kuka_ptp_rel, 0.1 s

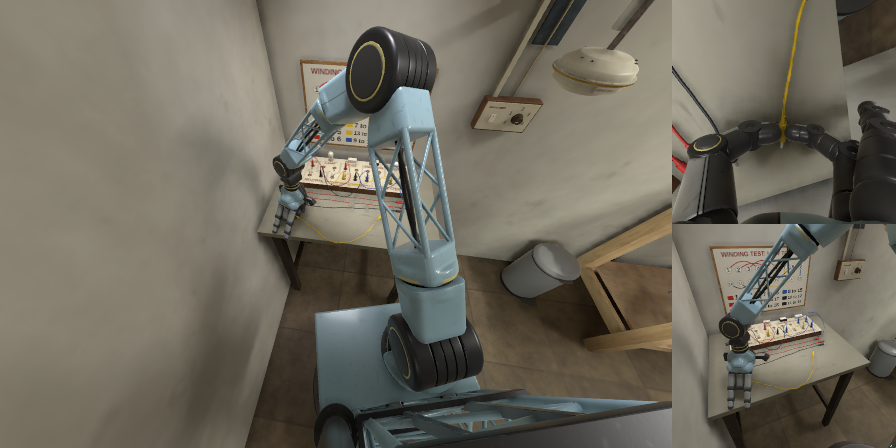R joints -6 43 27 106 -22 39 -98, 626 298 11, -7 5 -100, -78 61 8, 2, tips 0 -15 156, 30 103 173, 0 11 158, -30 104 173. Torso joints 444. Base. Camera 13 196 786, 58 -7 -81, -12 -99 0

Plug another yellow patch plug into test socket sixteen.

PTP_REL {A1 2.63, A2 -0.34, A3 1.95, A4 -1.06, A5 3.66, A6 2.54, A7 -0.19}
GRIP(0.0)
